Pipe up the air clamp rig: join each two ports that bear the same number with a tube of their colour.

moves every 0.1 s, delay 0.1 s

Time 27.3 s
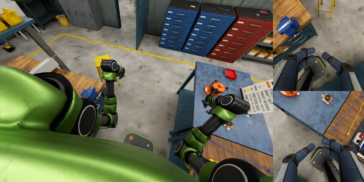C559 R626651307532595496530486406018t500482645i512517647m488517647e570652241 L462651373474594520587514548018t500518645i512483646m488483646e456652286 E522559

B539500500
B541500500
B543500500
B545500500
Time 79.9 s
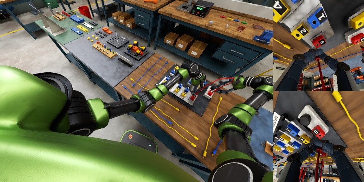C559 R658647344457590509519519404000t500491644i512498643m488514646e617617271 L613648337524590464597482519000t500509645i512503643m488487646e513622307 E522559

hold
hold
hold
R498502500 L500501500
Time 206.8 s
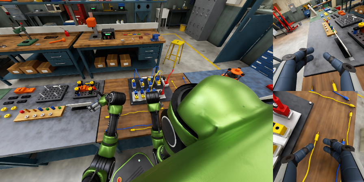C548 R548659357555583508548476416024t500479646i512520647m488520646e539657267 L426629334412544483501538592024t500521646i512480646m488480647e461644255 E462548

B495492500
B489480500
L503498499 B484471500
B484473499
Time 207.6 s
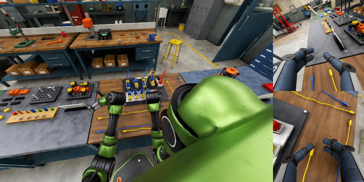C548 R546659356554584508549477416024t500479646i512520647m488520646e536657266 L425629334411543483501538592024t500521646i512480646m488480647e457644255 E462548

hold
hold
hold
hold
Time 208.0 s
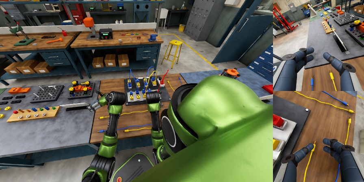C548 R549659357555583508548476416024t500479646i512520647m488520646e540657267 L427629334412544483501538592024t500521646i512480646m488480647e462644256 E462548

hold
hold
hold
hold
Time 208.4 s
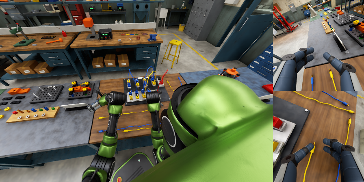C548 R548659357555583508548476416024t500479646i512520647m488520646e540657267 L426629334412544483501538592024t500521646i512480646m488480647e460644255 E462548

hold
L501507499t500499500m500501500
L501516501500500501500t500491497i500506498m500507498
L502533503500500502500t500497500i500503500m500503500
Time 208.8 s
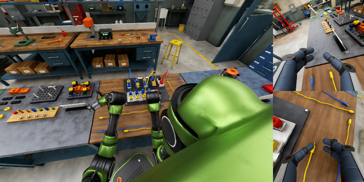C548 R548659357555583508548476416024t500479646i512520647m488520646e539657267 L426629334412544483501538592024t500521646i512480646m488480647e460644255 E462548

L504546505t500491497i500507498m500507498
L506556505t500482492i500514495m500515495
L506560505t500502501i500499501m500499501
L505558504
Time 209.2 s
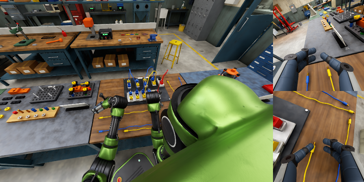C548 R548659357555583508548476416024t500479646i512520647m488520646e540657267 L428643336411542483500538592004t500510642i512488644m488489645e460646251 E462548

L504553502500501498500t500512505m500491503
L502544500
L501535499
L500525499
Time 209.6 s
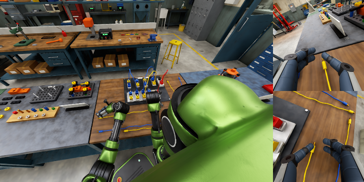C548 R548659357555583508548476416024t500479646i512520647m488520646e539657267 L429661337411543483501538592016t500517645i512484646m488484647e460648248 E462548

L500517499
hold
hold
hold
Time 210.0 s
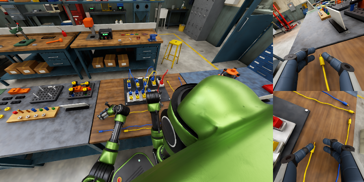C548 R548659357555583508548476416024t500479646i512520647m488520646e539657267 L429668337412543483501538592017t500518646i512483647m488483647e459648247 E462548

hold
L501503499t500499500m500501500
L501507500i500501500
L502512500501499500500
L502514500
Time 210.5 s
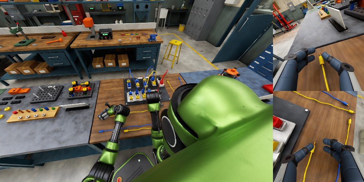C548 R548659357555583508548476416024t500479646i512520647m488520646e539657267 L429669338412544483501538592017t500517646i512483647m488484647e460648247 E462548

L502514500
L501513500
L500511499
L500510499
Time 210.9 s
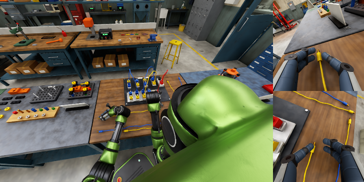C548 R548659357555583508548476416024t500479646i512520647m488520646e539657267 L430674338412544483500538593016t500517646i512484646m488484647e460648247 E462548

L500508498
L500507499
hold
hold
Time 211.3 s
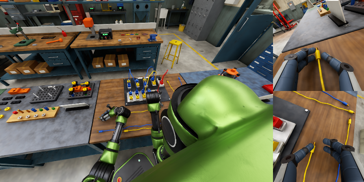C548 R548659357555583508548476416024t500479646i512520647m488520646e539657267 L430676338412543483500537593014t500516645i512484646m488484647e460648247 E462548

L500504497t500503501
hold
Lt500504501
hold
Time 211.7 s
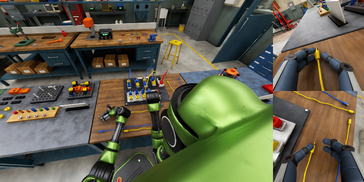C548 R548659357555583508548476416024t500479646i512520647m488520646e539657267 L430677339411543483500537593013t500515645i512484646m488484647e460648247 E462548

Rt500504499i500497499m500498499 Lt500497501i500505500m500505500
Rt500514495i500489497m500490497
Rt500505498i500496499m500496499 L500504497t500497501i500505500m500505500
Rt500514494i500488496m500488496 Lt500501500i500505500m500501499
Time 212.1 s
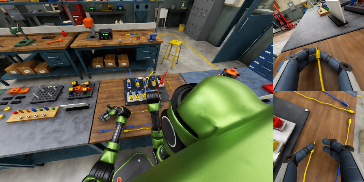C548 R548659357555583508548476416021t500481645i512519646m488519646e539657267 L430677339411543483500537593010t500513645i512486647m488486647e460648247 E462548

Rt500494503i500503502m500503502 L499503497499500499500i500505500m500501499
Li500505500
Li500503500
L500503497t500489496i500508496m500511496
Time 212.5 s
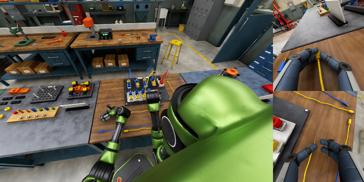C548 R548659357555583508548476416011t500486644i512514646m488514646e539657267 L430677339411543483501537593006t500512645i512492647m488486647e460648247 E462548

Lt500478488i500516491m500520491
Ri500501500 Lt500471481i500522486m500527486
Lt500475484i500517490m500528486
Lt500477486m500530485
